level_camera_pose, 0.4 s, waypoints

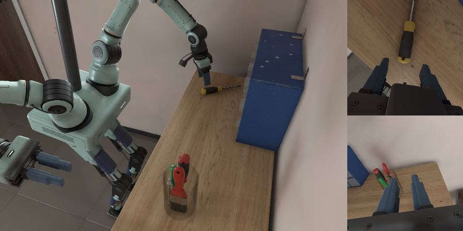R -247 469 326, 95 24 -18, -21 10 -97, 26. L 138 669 984, 21 98 6, 29 0 -96, 61. Camera 761, 0 67 74, 100 1 0
R438617332595524482479510403026 L534667496521598506529500404061

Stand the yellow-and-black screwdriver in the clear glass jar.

L535676496521597506529500404061
